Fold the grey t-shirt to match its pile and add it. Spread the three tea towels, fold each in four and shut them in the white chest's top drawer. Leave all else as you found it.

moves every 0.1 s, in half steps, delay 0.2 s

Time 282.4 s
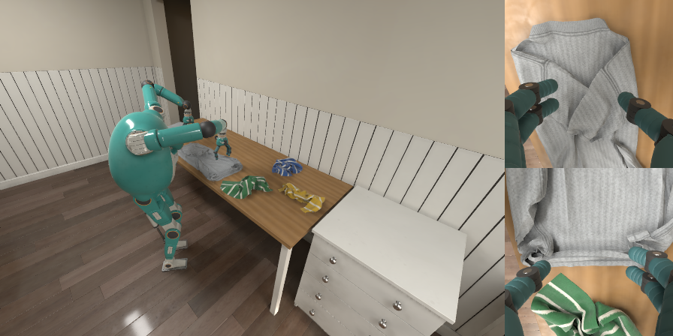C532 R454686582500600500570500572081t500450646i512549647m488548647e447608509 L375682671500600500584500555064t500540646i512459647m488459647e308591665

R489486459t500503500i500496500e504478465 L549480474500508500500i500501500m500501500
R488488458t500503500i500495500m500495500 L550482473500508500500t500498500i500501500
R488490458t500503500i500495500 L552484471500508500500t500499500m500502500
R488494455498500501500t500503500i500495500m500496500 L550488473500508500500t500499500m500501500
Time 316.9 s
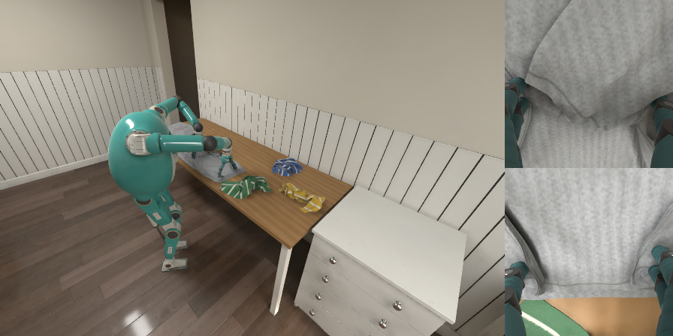C532 R463716577500600500570500572126t500425645i512574646m488574646e448629509 L401716637500600500569500572126t500575645i512426646m488426646e351620680

L500504500
R500504500m500500501 L500504500
Rt500501501i500499501 L500504500
Rm500499501
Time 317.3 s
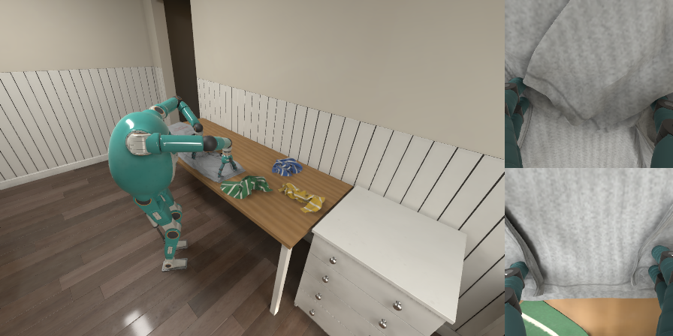C532 R463717577500600500570500572126t500425645i512574646m488574646e448629509 L401717637500600500569500572126t500576645i512426646m488426646e352620679

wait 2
L500502503
Rm500499500 L497502505t500499500
L494504508
L488504510t500499501m500501501
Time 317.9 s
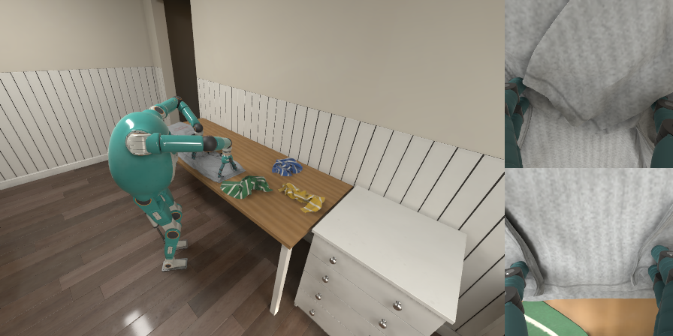C532 R463717577500600501570499572126t500425646i512574647m488574647e448629509 L401717637500600499570500572126t500576645i512426646m488426646e352621679

L488502513i500500501
L486502515
R500502500i500499500 L486504515i500501501m500502501
L486504515i500502501
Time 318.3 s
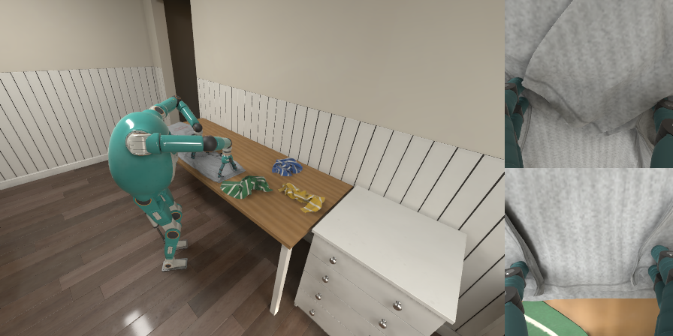C532 R463717577500600501570499572126t500425646i512574647m488574647e448629509 L399717639500600499569500572126t500576646i512425646m488425647e349619680

L486504515501500502500
R500504500 L485504513i500503500m500503500
L483504514t500498500i500503501
L485504516
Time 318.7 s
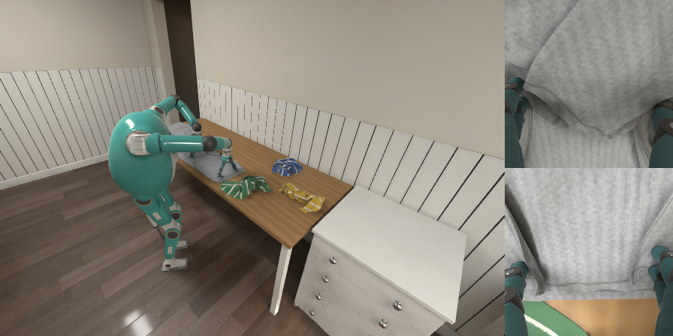C532 R463717577500600501570500572126t500425646i512574646m488574647e448629509 L397717641500600499569500572126t500576646i512424647m488425647e347618680

L488504513i500502501
Rt500502500 L491504511m500501501
Rm500498500
L495504507
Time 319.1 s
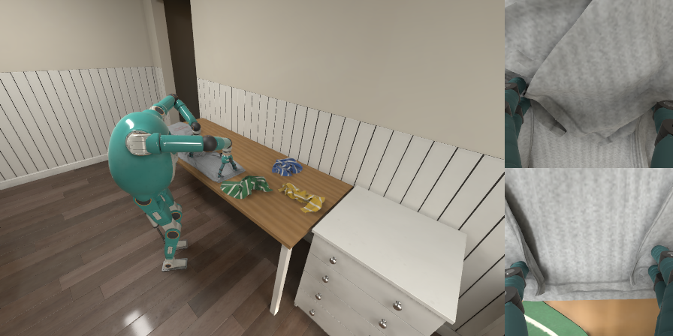C532 R463717577500600501570500572126t500425646i512574646m488574647e448629509 L395717644500600499569501572126t500575645i512426647m488427646e344616680

hold
hold
Rm500499501 Lt500500501m500500501
Rt500501501 Li500503500
